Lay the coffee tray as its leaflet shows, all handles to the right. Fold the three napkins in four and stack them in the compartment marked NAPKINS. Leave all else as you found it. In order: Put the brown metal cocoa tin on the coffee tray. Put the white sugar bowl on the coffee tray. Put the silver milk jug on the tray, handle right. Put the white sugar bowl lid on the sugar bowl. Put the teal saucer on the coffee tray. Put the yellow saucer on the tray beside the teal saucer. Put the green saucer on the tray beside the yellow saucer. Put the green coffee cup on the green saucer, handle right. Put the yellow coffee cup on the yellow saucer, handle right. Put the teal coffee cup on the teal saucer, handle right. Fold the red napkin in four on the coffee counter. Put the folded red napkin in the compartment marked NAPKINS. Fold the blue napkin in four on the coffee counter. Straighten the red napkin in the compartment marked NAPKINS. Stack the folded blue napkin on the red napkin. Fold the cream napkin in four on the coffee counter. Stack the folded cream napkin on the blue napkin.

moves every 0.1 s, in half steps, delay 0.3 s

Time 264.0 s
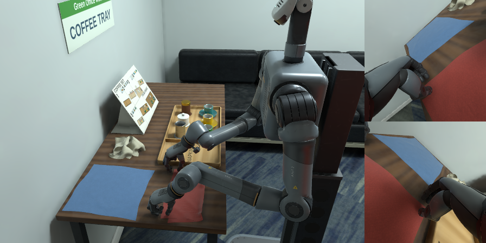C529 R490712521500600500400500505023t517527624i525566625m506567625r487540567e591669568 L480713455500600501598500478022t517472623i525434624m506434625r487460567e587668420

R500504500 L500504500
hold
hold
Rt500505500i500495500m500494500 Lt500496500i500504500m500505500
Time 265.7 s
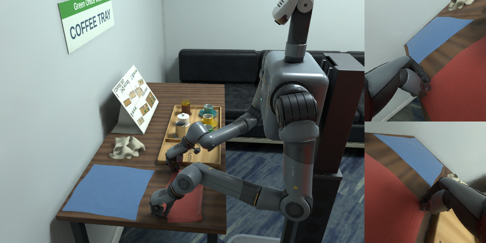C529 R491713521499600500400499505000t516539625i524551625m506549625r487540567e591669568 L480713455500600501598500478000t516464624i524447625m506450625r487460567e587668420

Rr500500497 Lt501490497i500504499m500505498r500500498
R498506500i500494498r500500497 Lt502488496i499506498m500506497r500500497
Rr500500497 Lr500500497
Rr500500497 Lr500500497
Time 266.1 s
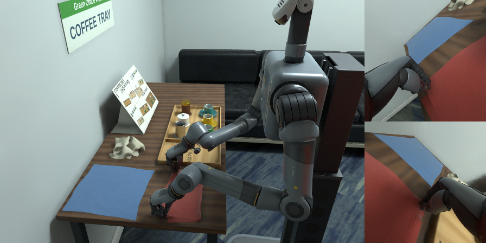C529 R491713521499600500400499505000t516540624i524549624m506546624r487540564e592669568 L480713456500600501598500478000t516461624i524450625m506452625r487460567e587668420

Lr500500497
Rt502514496r500501497 Lr500500497
Lr500500497
R498506502 Lr500500497
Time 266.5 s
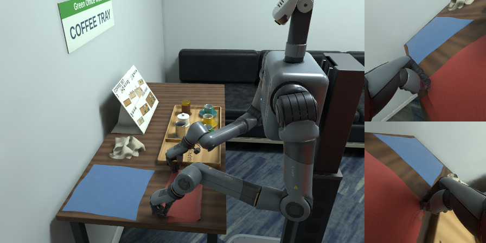C529 R491713521499600500400499505000t516541624i524549625m506546624r487540560e591669568 L480713455500600501598500478000t516460624i524451625m506454624r487460563e587668420

Rr500501499
Rt502514495 Lr500499498
Rr500501499
hold
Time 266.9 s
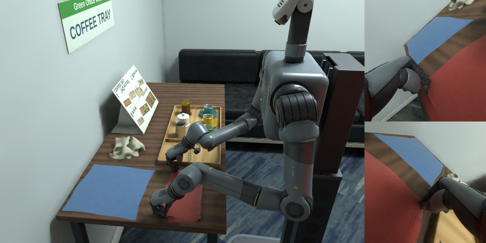C529 R491713521499600500400499505000t516541625i524550625m506546624r487541557e591669568 L480713455500600501598500478000t516460624i524451625m506454624r487460559e587668420

Lr500499499
hold
Lr500499499
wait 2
R502498500 L502498500
R506490501 L506490499
R510480500 L510480498
R514474498 L514474498
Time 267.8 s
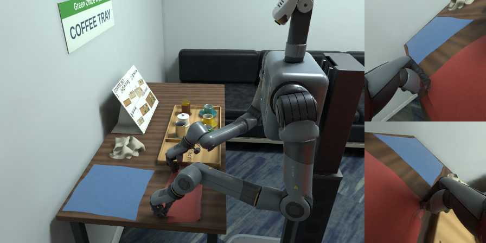C529 R491713521500600500400500505000t516541624i524550625m506547624r486543556e591669568 L480713455500600501598500478000t516460624i524450625m506454624r486457556e587668420

R514474498 L514472498
R514474498 L514474498
R512476498 L512476498
R510480498t501501499i500501500m500504500r500500502 L510478498t500499500i500498500m500495501r500501502
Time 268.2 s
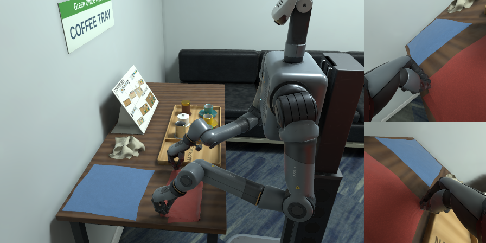C529 R493708521499600500400499505000t516541624i524550625m506547624r486543556e593669568 L482709455500600501598500478000t517460624i524450625m506454624r486457556e589668419

Rr500499505 Lr500502505
Rr500498507 Lt500499500m500495501r500502507
R500500500r500498507 L500500500m500498500r500501506
Rt501504499i500501500 Lr500500505
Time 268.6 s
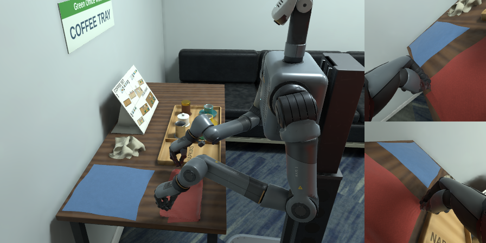C529 R495704521499600500400499505000t516540624i524551625m506548624r486542557e595669568 L485704455500600501598500478000t516460624i524450625m506452624r487458557e591667418

Ri500502500r500500503 Lt501498499
Rt501504499i500502500 Lt501497499
Ri500502500 Li500498500
Lt501496499i500498500m500501500
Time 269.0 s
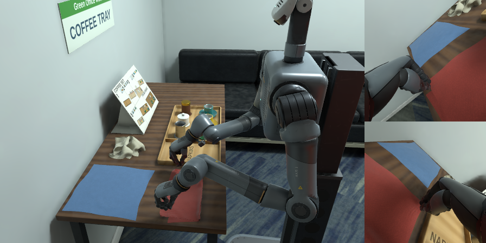C529 R495704521500600500400500505000t516539624i524549625m506551624r487540565e595669568 L485704455500600501598500478000t516462625i524451624m506449625r487460565e591667418

Li500498500
Rt500503499 Li500498500
Lt501497499
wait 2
Rt501504499 Li500498500
Lt501496499i500498500
Li500498500
Li500498500r500500499
Rt501503499i500503500
Ri500503500
Ri500503500
Rt501504499i500502500m500499500
Rr500500499 Lt501497499
hold
Rt501503499i500503500 Li500497500
Ri500503500 Lt501496499i500498500
Ri500503500
Ri500503500
Rt501504499i500503500
Ri500503500 Li500497500
Ri500503500 Li500497500
Ri500503500 Li500497500
Ri500503500 Li500497500
Ri500503500 Li500497500
Ri500503500 Li500497500
Ri500503500 Li500497500
Ri500503500 Li500497500
Ri500503500 Lt500497499i500497500
Ri500503500 Li500497500
Ri500503500 Li500497500
Ri500505501 Lt501497499i500495501
Rt500500499i501506501m500503500 Lt501500499i501494501m500497500
Rt500492500i501513501m500511501r500500501 Lt501507500i501487501m500490500r500500501
Rt500486500i502518501m500517501r500500502 Lt501513500i502484500m500484500
Rt500486500i502516499m500514500 Lt500513500i501484499m500486500r500500502
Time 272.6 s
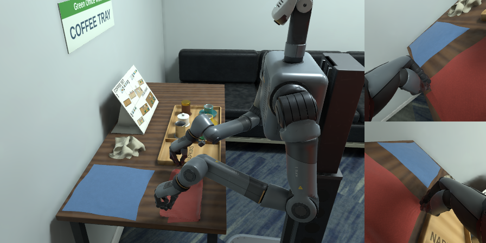C529 R495704521500600500400500505000t516539624i524550625m506550624r487540565e595669568 L485704455500600501598500478000t515461624i524450625m506450625r487459565e591667418

Rt501491500i501509499 Li501490499r500500501
hold
Rt501499500 Lt501501500i500499500
Lt501500500i500501500
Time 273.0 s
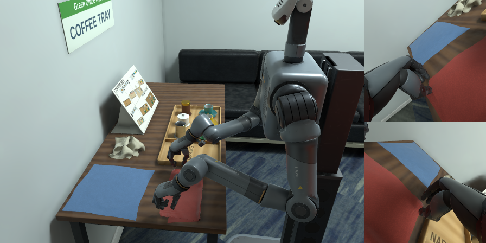C529 R495704521500600500400500505024t516526624i525568625m506566625r487540567e595669568 L485704455500600501598500478023t516473623i525433625m506434624r487460567e591667418

Rt500501500 Li500501500
Ri500499500
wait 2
R498508498501502492500 L497508505497498492500
R493516497499506484500 L495516509496494487500
R489520496499508480500 L492520512497492482500
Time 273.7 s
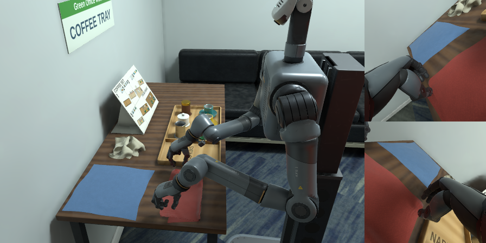C529 R495704521500600500400500505027t517525624i525568625m506568625r487540567e595669568 L485704455500600501598500478026t517475623i525432625m506432624r487460567e591667418

R491522495499508480500 L494522513497492480500
R493520495499506482500 L496520511495494483500
R495516495499506484500 L495516509495494485500
R498508498 L497510507
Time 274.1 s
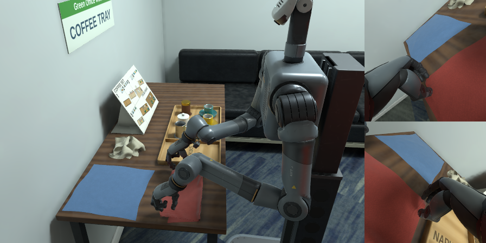C529 R494707520512599499401512510026t517525624i525568625m506568625r487540567e590669565 L484708456511599499598489483026t517475623i525432625m506432624r487460567e586669421

R500502500500502498500
L502500500500500500500
R500500500500500500500
R500500500
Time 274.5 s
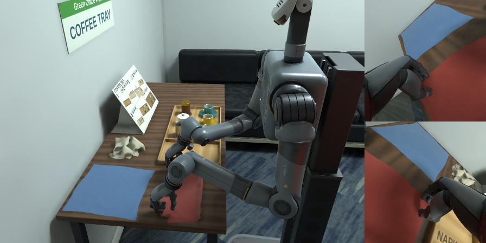C529 R494710519521598498403521513026t517525624i525568625m506568625r487540567e585669561 L484711458520598497597480486026t517475623i525432625m506432624r487460567e580670424

hold
R500500500 L500502500
R500502500
L502502500
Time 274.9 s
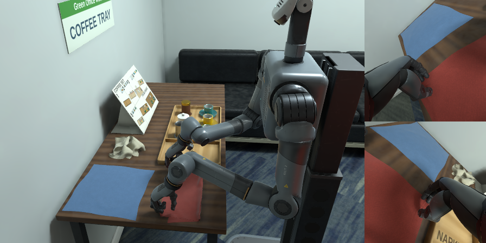C529 R494710519521598498403521513026t517525624i525568625m506568625r487540567e585669561 L484710458520598497597480486026t517475623i525432625m506432624r487460567e580670424

R502502500 L500504500
L500504500
R500502500 L500502500
R500502500 L502502500
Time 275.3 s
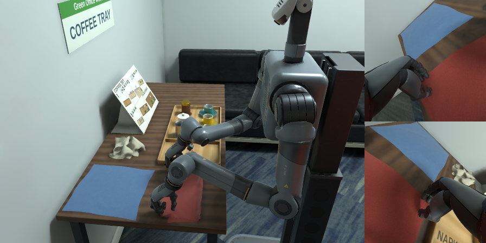C529 R494710519521598498403521513026t517525624i525568625m506568625r487540567e585669561 L484711458520598497597480486026t517475623i525432625m506432624r487460567e580670424

R500502500 L502504500
R502502500
R502502500 L500502502
R500502500 L500502502
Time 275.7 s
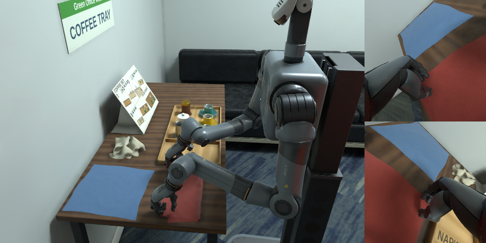C529 R494711519521598498403521513026t517525624i525568625m506568625r487540567e586669561 L484712458520598497597480486026t517475623i525432625m506432624r487460567e580670424

R500502502 L500504500
hold
hold
hold
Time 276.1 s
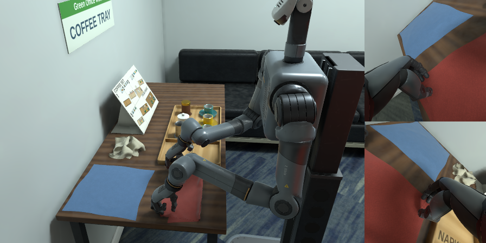C529 R494711519521598498403521513026t517525624i525568625m506568625r487540567e586669561 L484712458520598497597480486026t517475623i525432625m506432624r487460567e580670424

hold
R500502500
R502502498 L502502498i500499500
R505502495 L506502497
R507502495 L509502494
R507502495 L509502494
R507502495 L507502493
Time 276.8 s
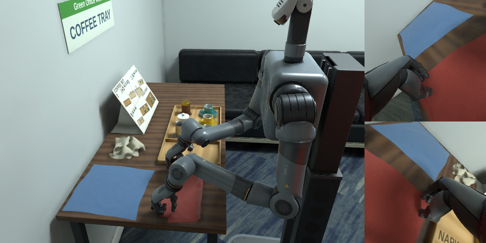C529 R494712519521598498403521513026t517525624i525568625m506568625r487540567e586669561 L484713458520598497597480486026t517475623i525432624m506432624r487460567e581670424

R507502495 L507502493
R507502495 L509504494
R507502495 L509504494
R507502495 L509502494i500499501
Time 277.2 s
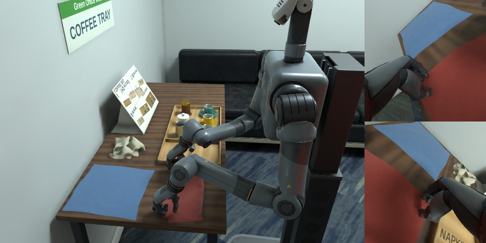C529 R496712518520598498403521513026t517525624i525568625m506568625r487540567e587670561 L486713457520598497597480486027t517475623i525432624m506432624r487460567e583669423

R505502495i500501499 L507502493
R505502495 L507504493
R507502495 L509504494
R507500495 L509504494
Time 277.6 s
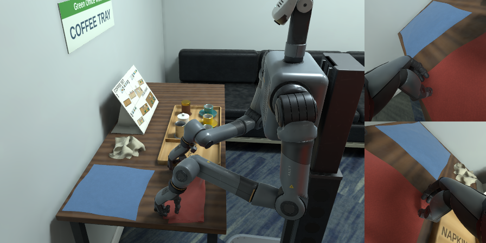C529 R497712517520598498403521513026t517525624i525568625m506568625r487540567e588670561 L488713456520598497597480486027t517475623i525432625m506432624r487460567e585669422

R507500495i500500501 L509504492
R507502495 L509502492
R507502495 L509502492
R507502495 L507504493
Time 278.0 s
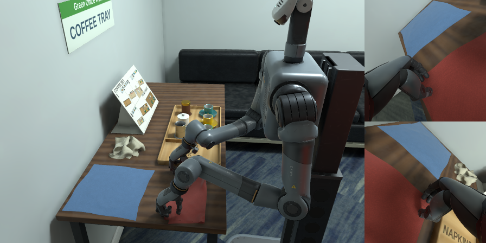C529 R499712516521598498403521513027t517525624i526569624m506568625r487540567e589670560 L489712455520598497597480486027t517475623i525432625m506432624r487460567e586669422

R508502497 L507504495
R506502497 L507504495i500500499
hold
hold
